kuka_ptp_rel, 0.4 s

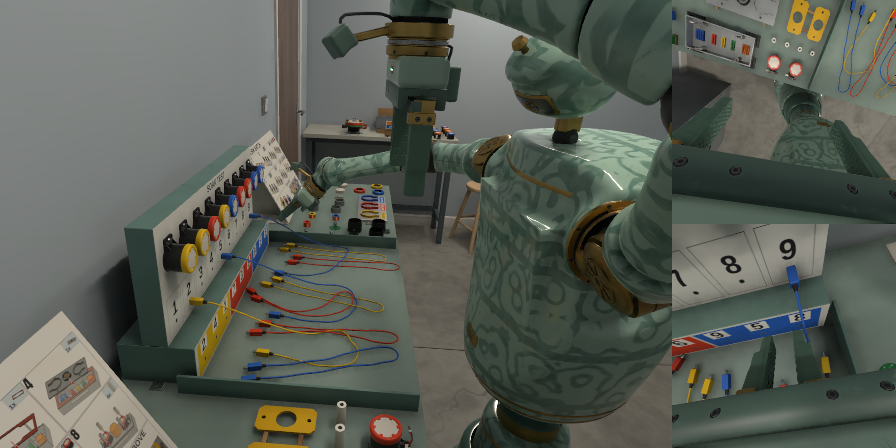R joints 55 75 -59 84 79 -42 29, 577 -545 132, 71 -6 -70, -7 -100 1, 21. L joints 159 43 -112 101 -91 133 -173, 348 219 491, 0 0 -100, 0 -100 0, 110. Torso joints 360. Base. Camera 432 711 620, -1 -93 -38, -100 0 4

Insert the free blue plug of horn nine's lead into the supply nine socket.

R: PTP_REL {A1 -7.32, A2 2.44, A3 -0.58, A4 18.81, A5 -22.86, A6 -3.98, A7 30.08}
L: PTP_REL {A1 0.03, A2 -0.04, A3 0.06, A4 0.04, A5 0.04, A6 0.00, A7 0.09}
